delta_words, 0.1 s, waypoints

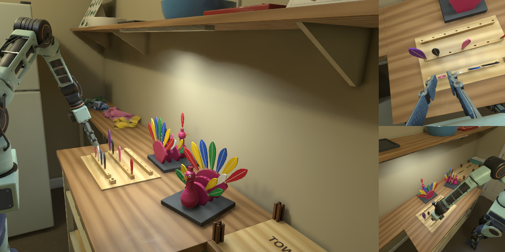R -439 476 1354, 29 94 17, 51 -1 -86, 33. Base. Camera 1436, 1 27 96, 100 -3 0

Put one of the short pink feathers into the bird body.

R down 10 tipaway 1 B500500500
